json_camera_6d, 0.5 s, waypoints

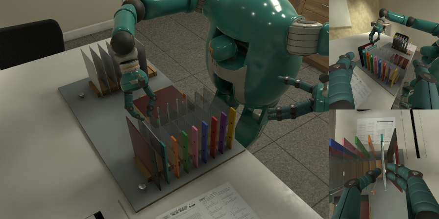R -66 15 994, 26 92 28, -85 36 -38, 12, tips 0 -15 145, 12 14 146, -12 14 146. L 315 -38 852, -87 -7 48, 39 -68 62, 126, tips 0 75 145, 12 -74 147, -12 -74 147. Base. Camera 947, 0 -74 -67
{"right": {"position": [-0.066, 0.015, 0.994], "rotation": [0.448, 0.139, -0.883, -0.854, 0.357, -0.378], "gripper": 0.012, "thumb": [0.000, -0.015, 0.145], "index": [0.012, 0.014, 0.146], "middle": [-0.012, 0.014, 0.146]}, "left": {"position": [0.315, -0.038, 0.852], "rotation": [-0.288, -0.730, -0.620, 0.395, -0.681, 0.617], "gripper": 0.126, "thumb": [0.000, 0.075, 0.145], "index": [0.012, -0.074, 0.147], "middle": [-0.012, -0.074, 0.147]}, "base": [0.000, 0.000, 0.000]}

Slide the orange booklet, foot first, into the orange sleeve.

{"right": {"position": [-0.092, -0.125, 1.115], "rotation": [0.457, 0.151, -0.877, -0.848, 0.370, -0.379], "gripper": 0.012, "thumb": [0.000, -0.015, 0.145], "index": [0.012, 0.014, 0.146], "middle": [-0.012, 0.014, 0.146]}, "left": {"position": [0.315, -0.038, 0.852], "rotation": [-0.289, -0.730, -0.620, 0.394, -0.680, 0.618], "gripper": 0.126, "thumb": [0.000, 0.075, 0.145], "index": [0.012, -0.074, 0.147], "middle": [-0.012, -0.074, 0.147]}, "base": [0.000, 0.000, 0.000]}
